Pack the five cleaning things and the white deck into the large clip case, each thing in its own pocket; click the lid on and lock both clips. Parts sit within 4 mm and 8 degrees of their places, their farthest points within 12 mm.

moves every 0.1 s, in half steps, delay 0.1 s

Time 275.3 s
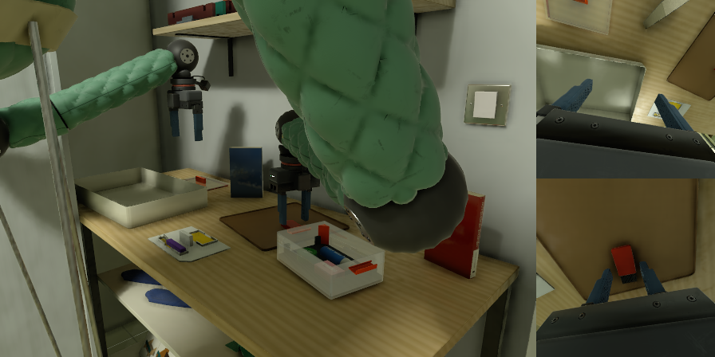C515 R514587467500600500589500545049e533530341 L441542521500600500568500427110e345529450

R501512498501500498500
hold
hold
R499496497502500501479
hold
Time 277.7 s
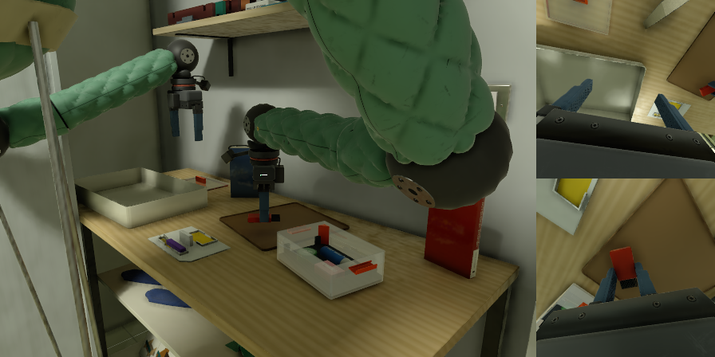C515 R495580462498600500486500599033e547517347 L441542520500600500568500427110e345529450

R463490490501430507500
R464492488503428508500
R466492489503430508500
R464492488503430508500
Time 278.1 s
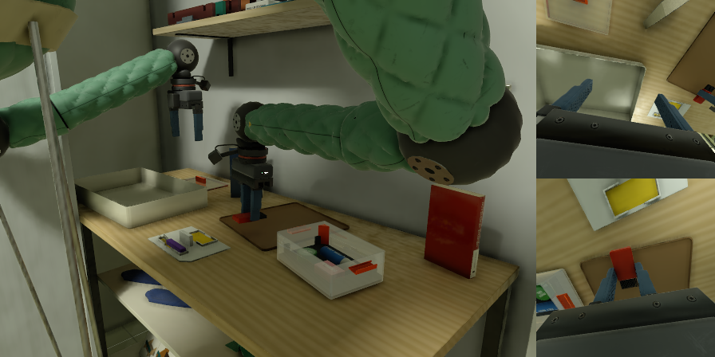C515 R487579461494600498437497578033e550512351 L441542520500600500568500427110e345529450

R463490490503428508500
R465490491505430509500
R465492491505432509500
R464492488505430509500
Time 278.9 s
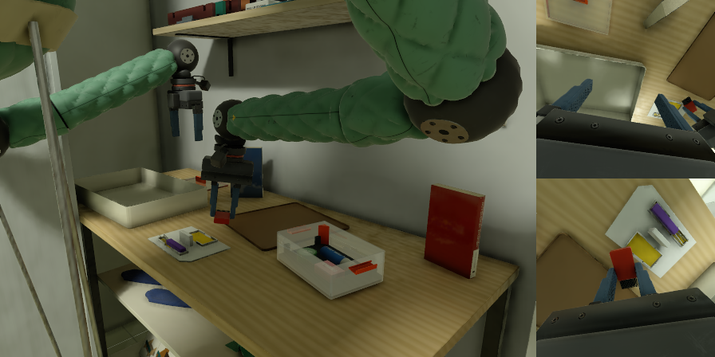C515 R469578457485599495405484473033e552503360 L441542520500600500568500427110e345529450

R461502489509434504500
R457510487509442504500
R466520489505462502500
R479524493502484501500
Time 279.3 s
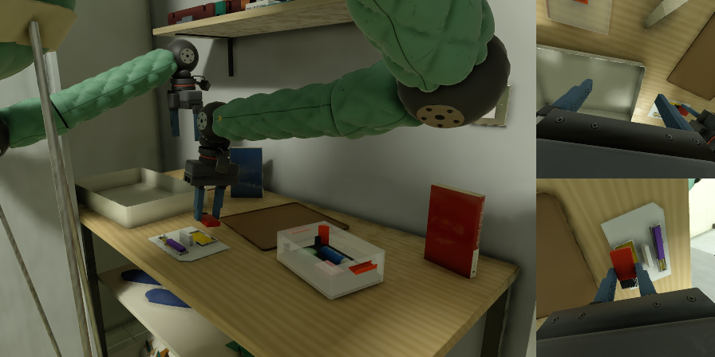C515 R462580455484599495423485438033e551501364 L441542520500600500568500427110e345529450

R491516496
R497504497502500501500
hold
hold
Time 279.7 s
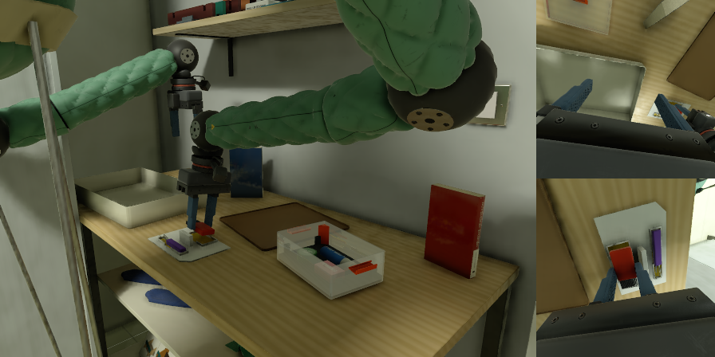C515 R460583455484599495426485435033e550502364 L441542520500600500568500427110e345529450

hold
hold
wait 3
R499506497
R498516499501498498500
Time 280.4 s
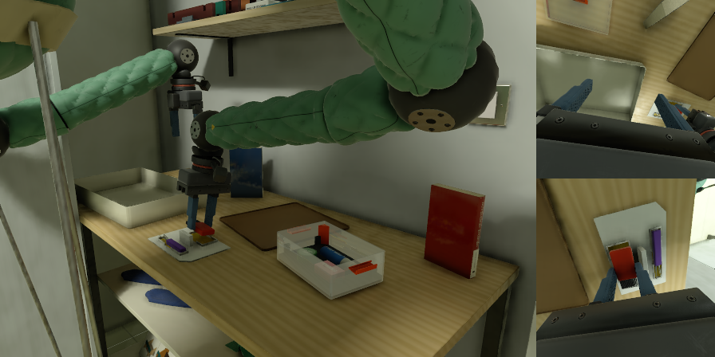C515 R460583455484599495426485435033e549502364 L441542520500600500568500427110e345529450

R498514499
R501508498
R505504498
R508502497501500498500
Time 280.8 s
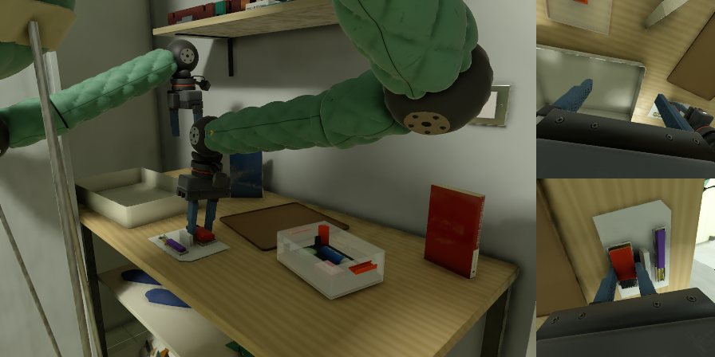C515 R460586455485599495426486434033e548503364 L441542521500600500568500427110e345529450

R504502495503500493500
R499502497505500485500
R496502498507500479500
R496504498507500479500
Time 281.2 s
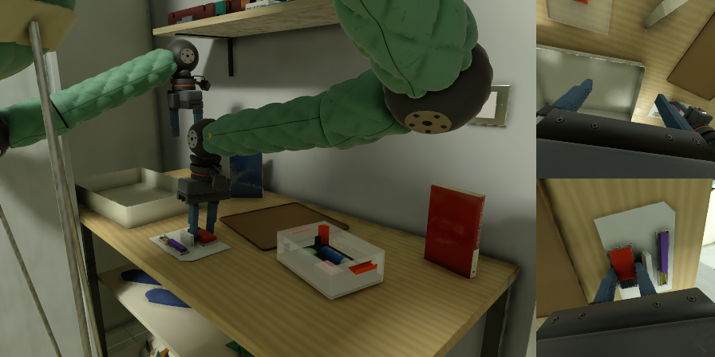C515 R460588455495600498425495434033e547502367 L441542520500600500568500427110e345529450

R499502497
hold
R499496497500500500500
hold
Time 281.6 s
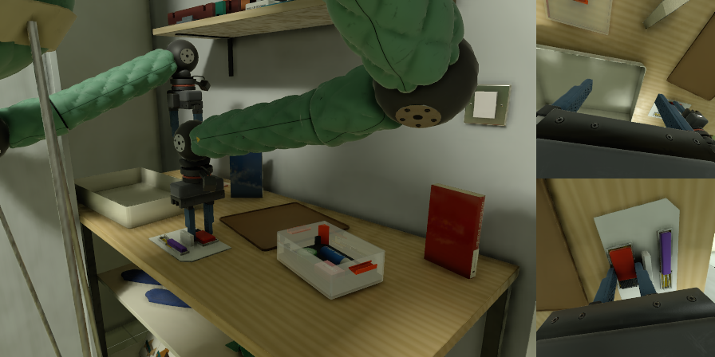C515 R460588455500600500425500434033e546501368 L441542520500600500568500427110e345529450

hold
hold
R499498497500500500510
R501498498500500500505
hold
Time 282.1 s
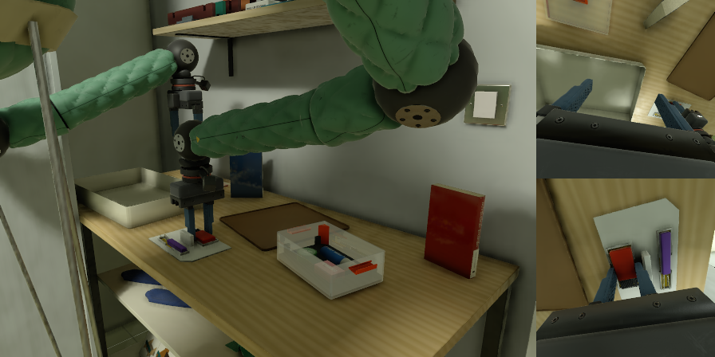C515 R460589455500600500425500434037e546501368 L441542520500600500568500427110e345529450

hold
hold
hold
R500478496
R498458495
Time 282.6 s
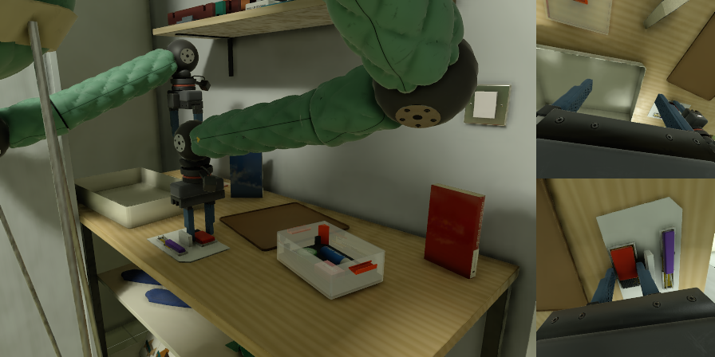C515 R460588455500600500425500434038e547500368 L441542520500600500568500427110e345529450

R490444489
R482444481500500500488
R472464474
R469490471
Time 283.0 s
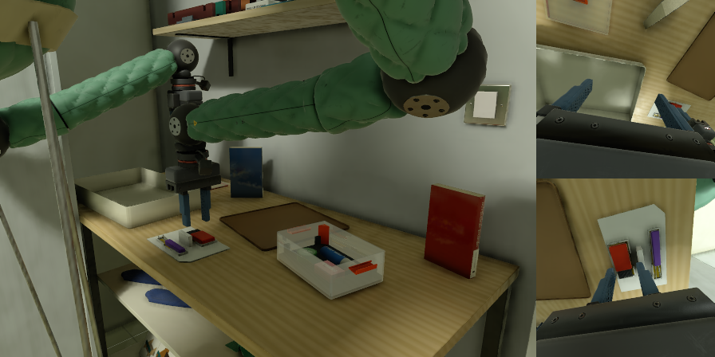C515 R456577451500600500425500434026e549498369 L441542520500600500568500427110e345529450

R478510477
R490520489
R496516494
hold
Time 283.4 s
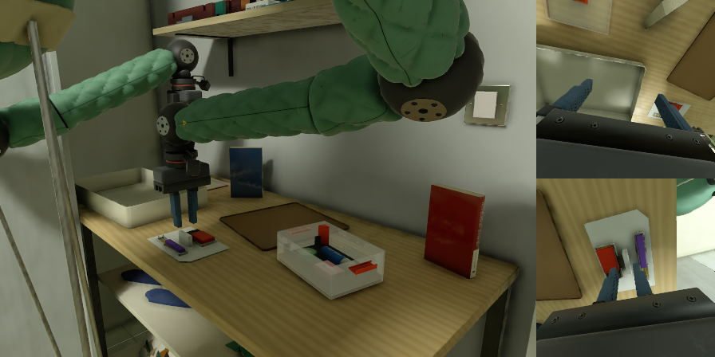C515 R453580449500600500425500434026e547500368 L441542520500600500568500427110e345529450

hold
hold
R500510496
R498524495
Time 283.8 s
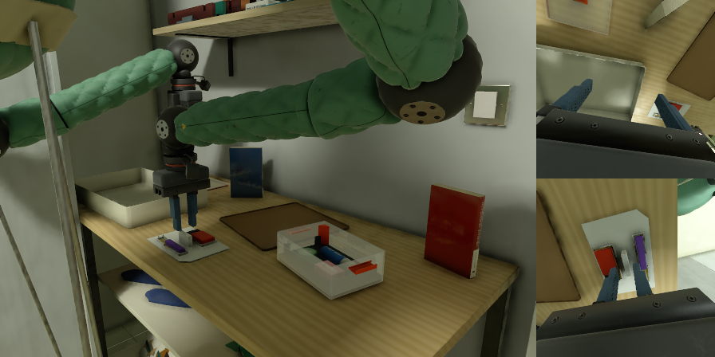C515 R453581448500600500425500434026e547500368 L441542520500600500568500427110e345529450

R498526495
R499518497
R501508498
hold
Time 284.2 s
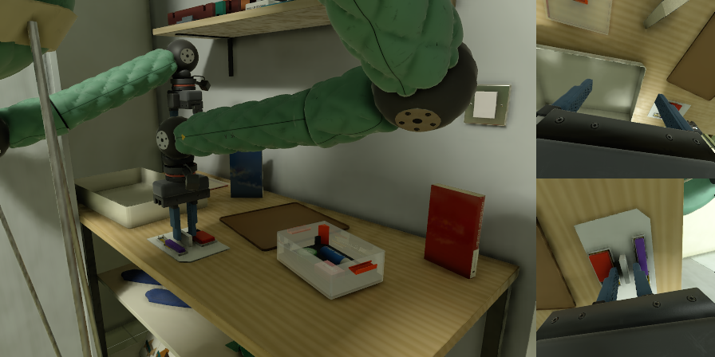C515 R453586448500600500425500434026e546502367 L441542520500600500568500427110e345529450

hold
R499498497502500501474
hold
hold
hold
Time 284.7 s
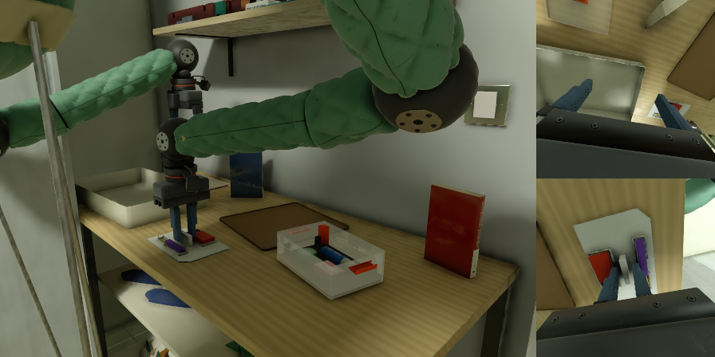C515 R453586448500600500425500434009e546502367 L441542520500600500568500427110e345529450

hold
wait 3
R504474495500508500500
R511452494500518500500
R525444489500536500500
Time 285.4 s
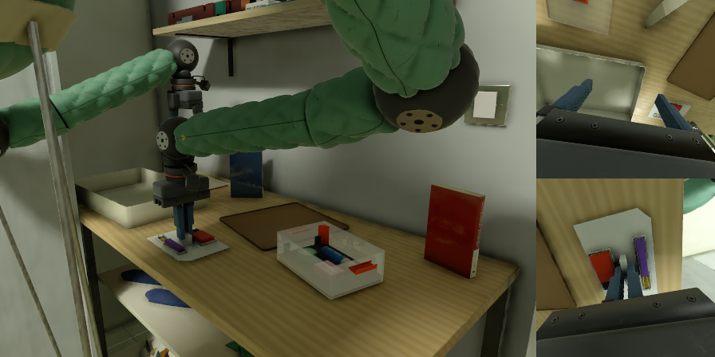C515 R454583448500600500422500437008e548501366 L441542521500600500568500427110e345529450

R536446483498554499500e520512465
R542456480500564500500
R547470479501568498500
R547480479501568498500
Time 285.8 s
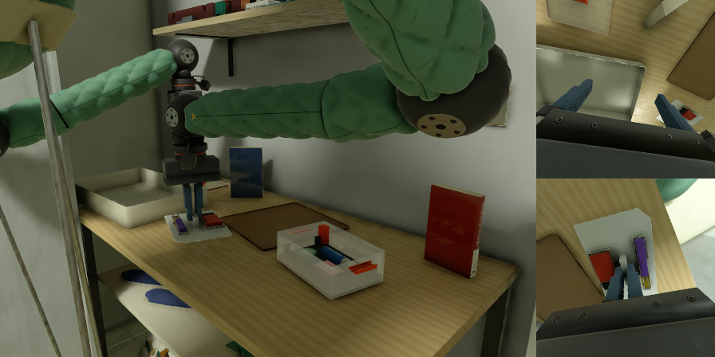C515 R463573444500600500402500481008e553505356 L441542520500600500568500427110e345529450

R548482480500570500500
R549486478500570500500
R549486478500568500500
R549488478501568498500
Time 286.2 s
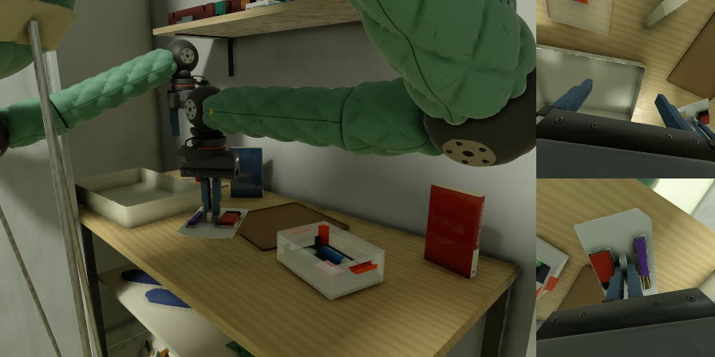C515 R474569440500600500406500533008e556511344 L441542520500600500568500427110e345529450

R549490478501568498500
R549488478503568499500
R549488478503568499500
R549488478503568499500
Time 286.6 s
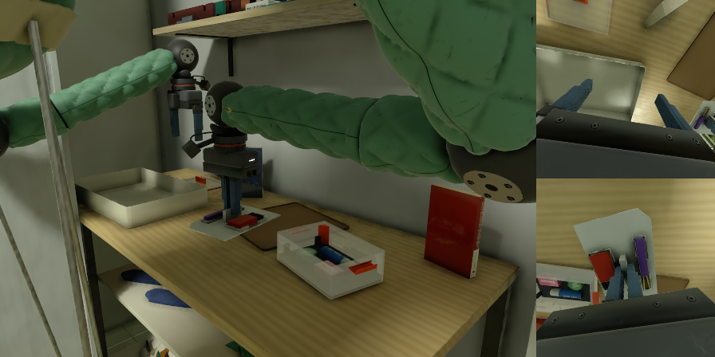C515 R483568436501600501430500571008e557517331 L441542520500600500568500427110e345529450

R551488479502568501500
R549488478502568501500
R549488478502568501500
R551488479503568499500e506506463
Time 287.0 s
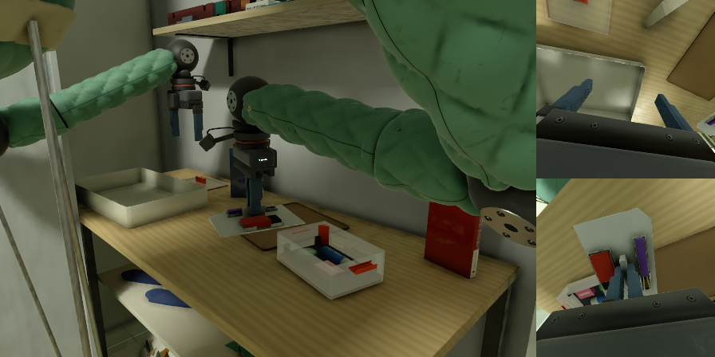C515 R494566432501600502475498597008e555523319 L441542520500600500568500427110e345529450

R548488480503568499500e520492472
R549486478504570502500e510502467
R549488478504568502500e493516462
R549490478504568502500
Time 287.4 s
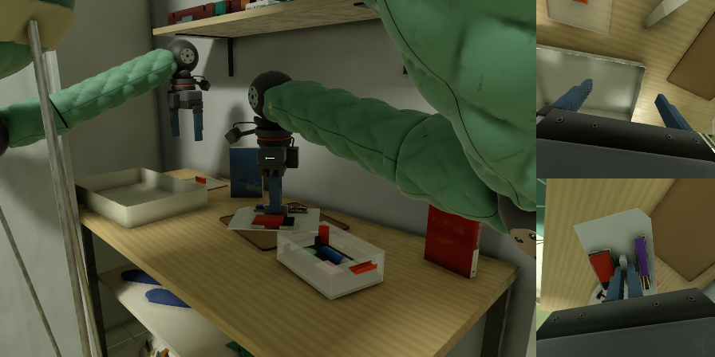C515 R505563428502600504527496596008e557524311 L442542520500600500568500427110e345529450

R552490477504568502500
R552492477501568503500
R554494478501564503500
R557500476501554503500
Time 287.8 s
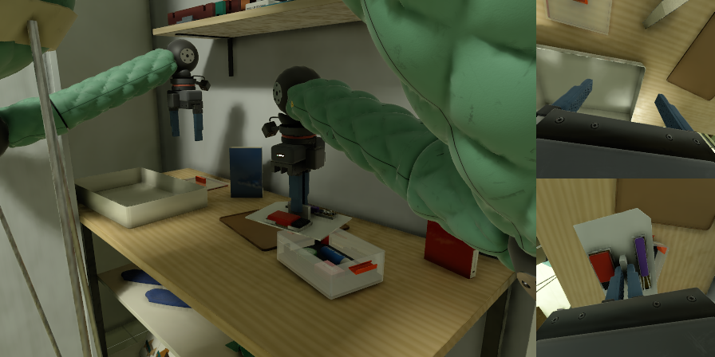C515 R519562423502600504576496565008e553529301 L441542520500600500568500427110e345529450

R555508476502538501500
R539520482500522500500
R523526488
R510516493
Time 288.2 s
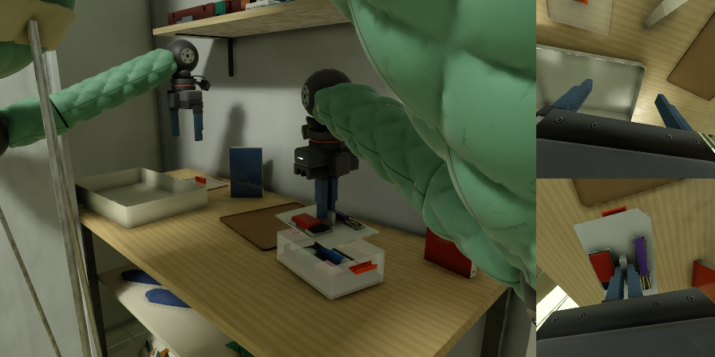C515 R527565420502600504586496550008e552530295 L441542520500600500568500427110e345529450

hold
hold
hold
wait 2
R499498497502502501500
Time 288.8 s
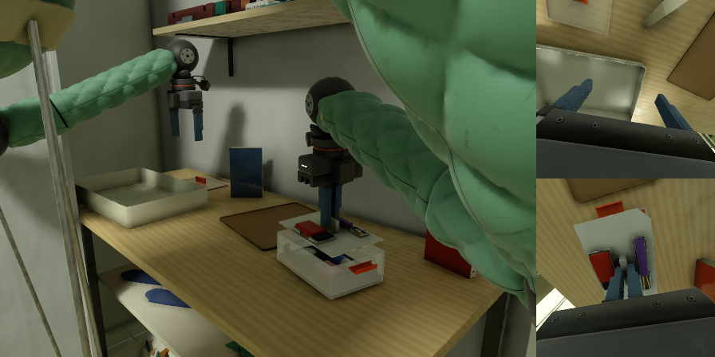C515 R528567419502600504586496550008e552530294 L441542520500600500568500427110e345529450

hold
R501498498
R501506498501500498500
R501514498
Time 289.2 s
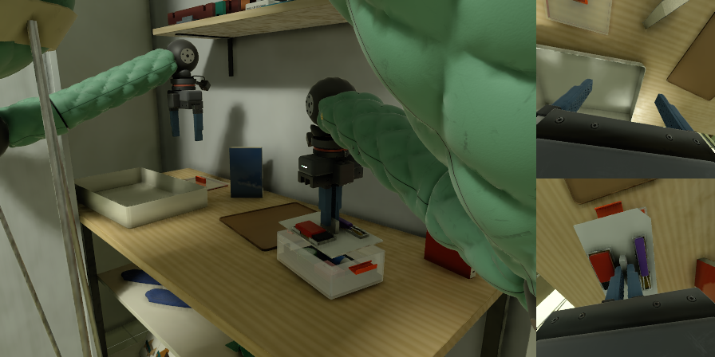C515 R528568419502600505587496549008e551530294 L441542520500600500568500427110e345529450

R501514498
R500510496
R499506493
R498502490
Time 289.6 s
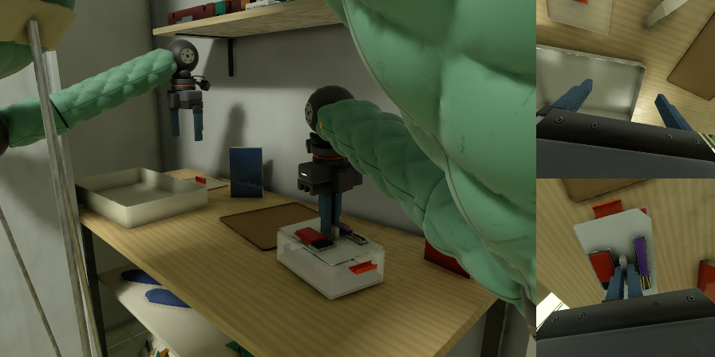C515 R528571419503600505587495549008e551531293 L441542520500600500568500427110e345529450

R499502493497500501500
R499504497495500502500
R500508500494500504500
R501510498494500504500
